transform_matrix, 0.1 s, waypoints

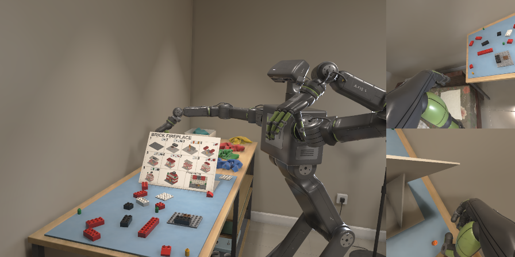R 547 -571 977, 0 0 -100, 100 3 0, 13, tips 17 27 106, 17 67 108, 6 43 74, -10 40 66, -22 39 59. L 275 401 1229, 0 0 -100, -100 0 0, 96, tips 15 12 123, 21 -106 124, 4 -106 125, -13 -107 122, -28 -104 102. Base. Camera 781 1256 1410, -23 -96 -18, -97 23 3
right matrix: -0.028 1.000 -0.003 0.547 1.000 0.028 0.004 -0.571 0.004 -0.002 -1.000 0.977; gripper: 0.013; thumb: 0.017 0.027 0.106; index: 0.017 0.067 0.108; middle: 0.006 0.043 0.074; ring: -0.010 0.040 0.066; little: -0.022 0.039 0.059
left matrix: 0.000 -1.000 0.000 0.275 -1.000 0.000 -0.001 0.401 0.001 0.000 -1.000 1.229; gripper: 0.096; thumb: 0.015 0.012 0.123; index: 0.021 -0.106 0.124; middle: 0.004 -0.106 0.125; ring: -0.013 -0.107 0.122; little: -0.028 -0.104 0.102
base: 0.000 0.000 0.000

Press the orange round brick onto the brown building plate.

right matrix: 0.178 0.984 0.000 0.548 0.984 -0.178 -0.001 -0.599 -0.001 0.001 -1.000 0.904; thumb: 0.018 0.027 0.106; index: 0.017 0.066 0.108; ring: -0.010 0.040 0.065
left matrix: 0.000 -1.000 0.000 0.276 -1.000 0.000 -0.001 0.401 0.001 0.000 -1.000 1.229
